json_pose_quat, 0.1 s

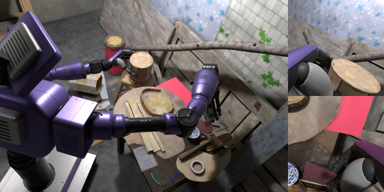R 584 -1017 627, -76 -45 -47, 51 5 -86, 22, tips 26 58 218, 37 106 219, 7 106 219, -22 107 213, -48 111 191. L 948 -380 594, 24 -86 -46, -96 -17 -20, 159, tips 26 13 218, 37 -177 220, 7 -169 219, -22 -169 212, -48 -170 186. Camera -388 -710 1925, 61 10 -78, 26 -96 8
{"right": {"position": [0.584, -1.017, 0.627], "rotation": [0.206, -0.503, -0.695, 0.470], "gripper": 0.022, "thumb": [0.026, 0.058, 0.218], "index": [0.037, 0.106, 0.219], "middle": [0.007, 0.106, 0.219], "ring": [-0.022, 0.107, 0.213], "little": [-0.048, 0.111, 0.191]}, "left": {"position": [0.948, -0.380, 0.594], "rotation": [0.264, 0.617, -0.590, 0.449], "gripper": 0.159, "thumb": [0.026, 0.013, 0.218], "index": [0.037, -0.177, 0.220], "middle": [0.007, -0.169, 0.219], "ring": [-0.022, -0.169, 0.212], "little": [-0.048, -0.170, 0.186]}}

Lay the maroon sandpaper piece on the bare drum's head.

{"right": {"position": [0.585, -1.017, 0.625], "rotation": [0.208, -0.503, -0.694, 0.471], "gripper": 0.021, "thumb": [0.026, 0.060, 0.218], "index": [0.037, 0.105, 0.219], "middle": [0.007, 0.105, 0.219], "ring": [-0.022, 0.106, 0.213], "little": [-0.048, 0.109, 0.191]}, "left": {"position": [0.948, -0.381, 0.594], "rotation": [0.261, 0.617, -0.589, 0.451], "gripper": 0.145, "thumb": [0.025, 0.008, 0.219], "index": [0.037, -0.173, 0.220]}}
